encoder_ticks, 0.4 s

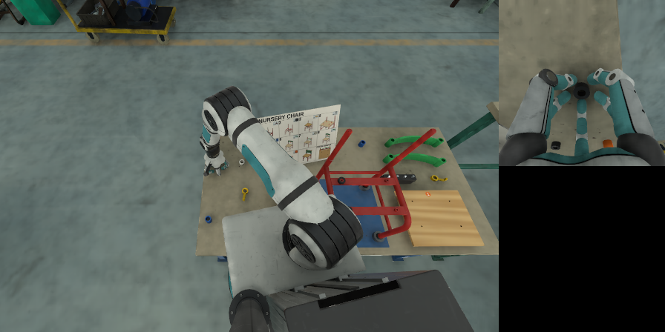R joints -25 75 81 1 23 18, 558 232 15, 0 0 -100, 99 11 0, 39, tips 0 -27 147, 27 -9 146, 18 24 146, -16 21 147, -27 -9 146. Torso joints 806. Base. Head -12 62. Camera 6 175 1033, 46 -10 -88, -21 -98 0
1766,2906,2974,2056,2310,2250,39,0,-27,147,27,-9,146,18,24,146,-16,21,147,-27,-9,146,806,0,0,2048,1911,2753

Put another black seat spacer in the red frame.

1766,2906,2975,2056,2308,2250,22,0,-18,144,16,-5,142,11,15,142,-8,11,142,-17,-5,142,806,0,0,2048,1912,2753
